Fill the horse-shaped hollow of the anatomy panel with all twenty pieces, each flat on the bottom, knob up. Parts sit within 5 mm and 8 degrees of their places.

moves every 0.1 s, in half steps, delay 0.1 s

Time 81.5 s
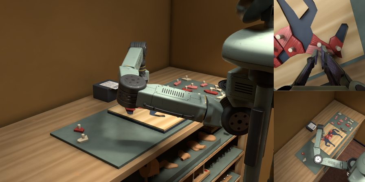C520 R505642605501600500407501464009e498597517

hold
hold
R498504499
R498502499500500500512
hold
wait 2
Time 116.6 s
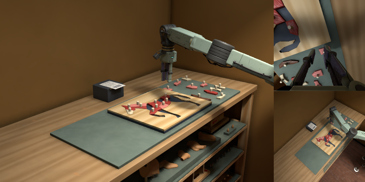C520 R544632663501600500453500588026e590580586

R504522520
R502520507
R502514501
hold
hold
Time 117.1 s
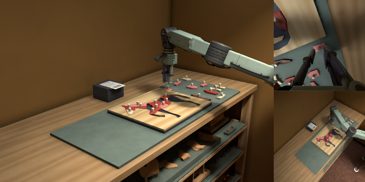C520 R545637668501600500455501589026e589582590

hold
R498504499
R498512499
R498520499
R500522500
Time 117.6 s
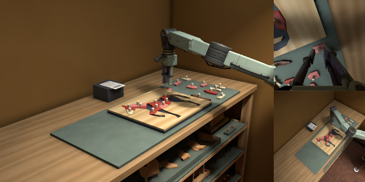C520 R545639668501600500455500589026e589583589

R500522500
R500518500
R500514500
R500508500500500500474
R500504500
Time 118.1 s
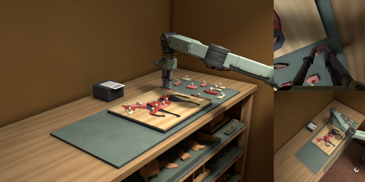C520 R545643668501600500455500589026e588585589

hold
hold
hold
hold
hold
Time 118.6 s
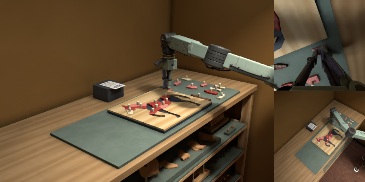C520 R545644668501600500455500589009e588585589

hold
R500498500
R500486500
R498472499
R499454498
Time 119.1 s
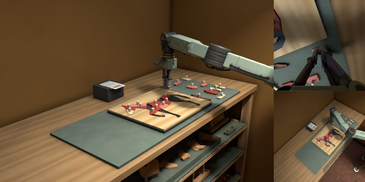C520 R545642668501600500455500589009e588585589

R501446496500504500500
R500450492500512500500
R497464482500522500500
R494482467500538500500
R492494451500556500500
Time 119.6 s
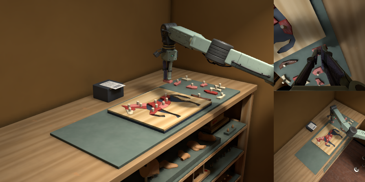C520 R545630665501600500466500594009e590580588

R490500438500572500500e494514444
R488502429500580500500
R487502425501586498500
R488500423501588498500
R488500423500590500500
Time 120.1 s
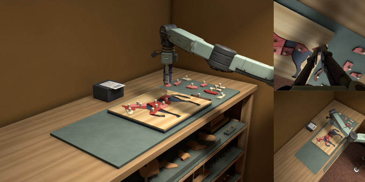C520 R542630647500600501535499594009e589583573

R487500425500588500500
R487500425498588499500
R487502425498588499500
R487502425501590498500
R488500423501590498500
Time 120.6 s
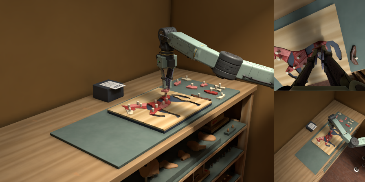C520 R539630627500600500592500540009e591586558

R488500423500590500500
R487500425500590500500
R487500425500590500500e518506455
R488500423500590500500e524490457
R487500425500588500500e522494461
